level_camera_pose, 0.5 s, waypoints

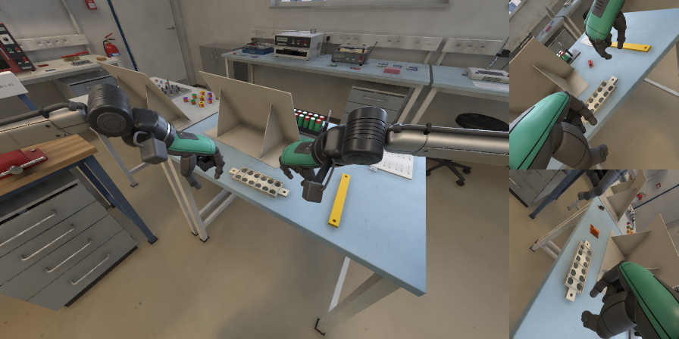R 103 325 327, 20 95 25, -75 -1 67, 13, tips 15 27 124, 15 66 126, 7 43 74, -10 40 66, -21 39 60. L -114 301 304, 0 100 0, -77 0 -64, 20, tips 15 -23 124, 15 -72 125, 7 -44 74, -10 -40 66, -21 -39 59. Base. Head 6 35. Camera 453, -1 67 75, 100 1 0
R526581332520595525425499567013t500500500i500500500m500500500r500500500l500500500 L471575326500600500423500436020t500500500i500500500m500500500r500500500l500500500 B500500500 E500500

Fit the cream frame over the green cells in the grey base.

R526581332520595523426499567012t500501500i500499500m500499500r500500499 L472575326500600500423500436020r500500499 B570587431 E500499
